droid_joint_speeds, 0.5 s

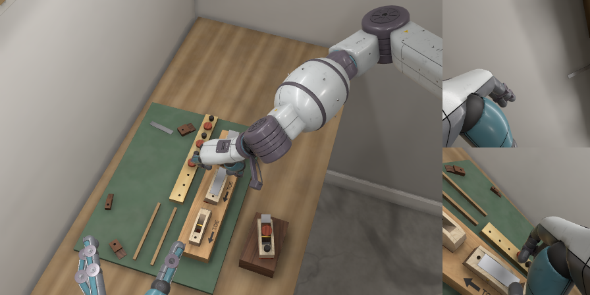R joints 78 51 -83 123 29 -82 64, 621 -175 95, 4 -23 -97, 99 11 1, 21, tips 24 29 134, 25 88 135, 9 54 92. L joints 18 30 11 131 68 -38 76, 610 221 428, 33 -93 17, -94 -34 1, 119, tips 22 14 152, 30 -130 154, 6 -130 154. Torso joints 534. Base. Camera 369 444 1130, 22 -54 -81, -92 -38 1

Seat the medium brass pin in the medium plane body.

[0.01, 0.00, 0.02, 0.01, 0.02, -0.02, -0.01, 0.81, 0.000, 0.000, 0.000, 0.000, 0.000, 0.000, 0.000, 0.000, 0.000, 0.00, 0.00, 0.00, 0.00, 0.00, 0.00, 0.00, 0.00, 0.000, 0.000, 0.000, 0.000, 0.000, 0.000, 0.000, 0.000, 0.000, 0.000, 0.000, 0.000, 0.000]
